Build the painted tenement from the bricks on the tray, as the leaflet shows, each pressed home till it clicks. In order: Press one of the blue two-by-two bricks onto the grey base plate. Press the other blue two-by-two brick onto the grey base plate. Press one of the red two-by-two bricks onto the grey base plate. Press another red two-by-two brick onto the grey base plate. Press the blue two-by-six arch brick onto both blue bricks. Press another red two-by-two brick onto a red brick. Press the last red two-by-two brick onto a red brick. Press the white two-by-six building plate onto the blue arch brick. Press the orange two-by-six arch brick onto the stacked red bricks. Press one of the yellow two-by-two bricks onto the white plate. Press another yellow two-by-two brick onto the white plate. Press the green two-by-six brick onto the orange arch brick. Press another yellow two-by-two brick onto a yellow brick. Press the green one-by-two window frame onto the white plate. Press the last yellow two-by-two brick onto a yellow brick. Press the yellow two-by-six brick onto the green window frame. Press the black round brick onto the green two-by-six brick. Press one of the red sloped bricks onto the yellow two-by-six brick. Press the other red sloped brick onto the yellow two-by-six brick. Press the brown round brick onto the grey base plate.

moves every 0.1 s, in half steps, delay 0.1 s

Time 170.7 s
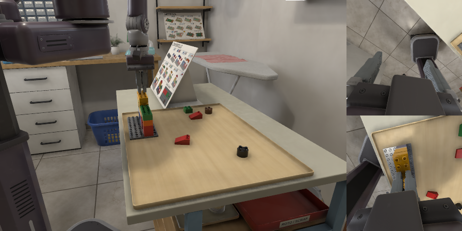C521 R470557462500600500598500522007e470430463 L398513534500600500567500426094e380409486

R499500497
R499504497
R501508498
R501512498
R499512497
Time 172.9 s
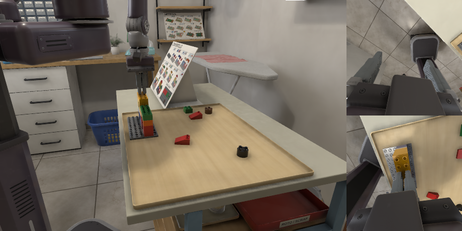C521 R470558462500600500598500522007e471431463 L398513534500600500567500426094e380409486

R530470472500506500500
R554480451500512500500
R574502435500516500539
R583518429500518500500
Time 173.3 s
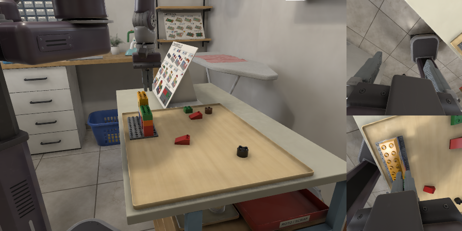C521 R478554455500600500599500516007e478427458 L398513534500600500567500426094e380409486

R585524426500518500500
R584526427499518497500
R584526427499518497500
R584526427499518497500
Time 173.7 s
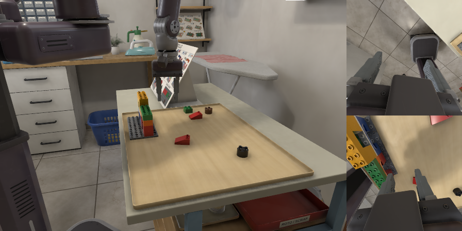C521 R499560438499600501600501501046e503433440 L398513534500600500567500426094e380409486

R584526427498518499500
R584526427498520499500
R584526427498520499500
R585526428499518497500
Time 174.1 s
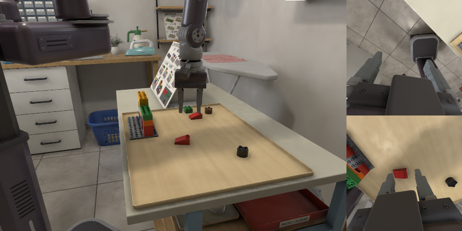C521 R515565424499600500599501489046e513437426 L398513534500600500567500426094e380409486

R585526428499518497500
R583524429498518499500
R584526430500518500500
R583526432501520498500
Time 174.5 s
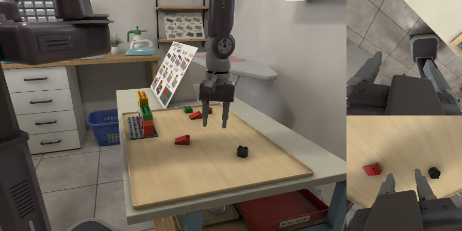C521 R535572407499600500597501474046e522446406 L398513534500600500567500426094e380409486

R576526437499520497500
R560526450499518497500
R540526466498516499500
R519516481498510499500
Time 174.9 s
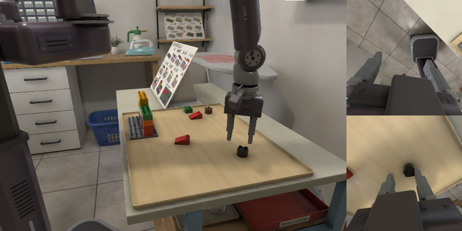C521 R547577397499600501593501463046e524452398 L399513534500600500567500426094e380409486

hold
hold
hold
hold
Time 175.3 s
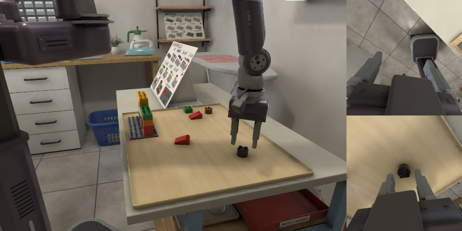C521 R549578395500600500592500460046e525455396 L399513534500600500567500426094e381409486

hold
hold
R497496501
hold
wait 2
